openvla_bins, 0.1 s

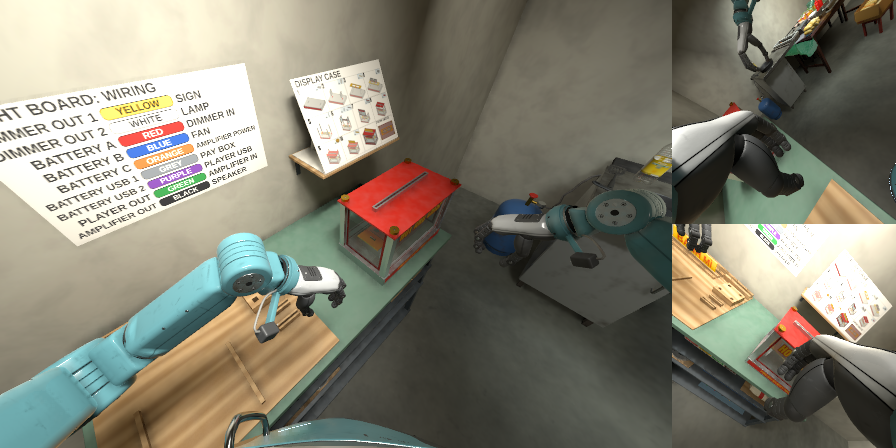R 358 70 551, 0 71 70, -64 -54 55, 38, tips 15 20 124, 21 73 125, 4 74 125. L -29 171 501, 0 71 70, -89 32 -32, 38, tips 15 -21 124, 21 -73 125, 4 -74 125. Base. Head 0 45. Camera 805, 0 -71 -70

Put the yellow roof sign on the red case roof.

128 128 128 128 128 128 102 128 128 128 128 128 128 128 128 128 127 128 128 128 127 127 100 128 128 128 128 128 128 128 128 128 128 128 128 128 128
